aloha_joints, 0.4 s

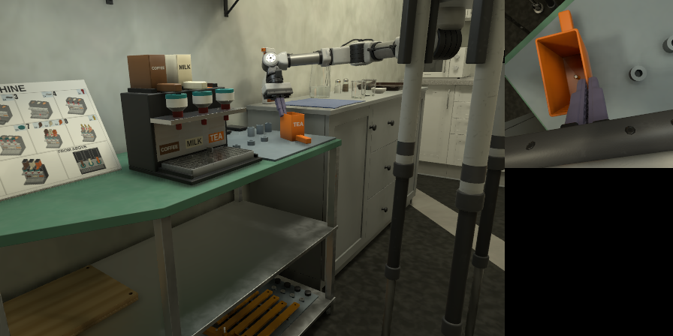R joints -8 87 -93 76 116 -96 72, 551 418 908, -49 -10 -86, -22 98 0, 2. Torso joints 668. Base. Camera -873 785 1103, 95 -16 -27, -17 -98 -3
[-0.146, 1.510, -1.620, 1.323, 2.028, -1.670, 1.263, 0.02, 0.668, 0.000, 0.000, 0.000]

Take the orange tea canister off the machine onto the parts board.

[-0.146, 1.507, -1.621, 1.321, 2.029, -1.670, 1.261, 0.20, 0.668, 0.000, 0.000, 0.000]
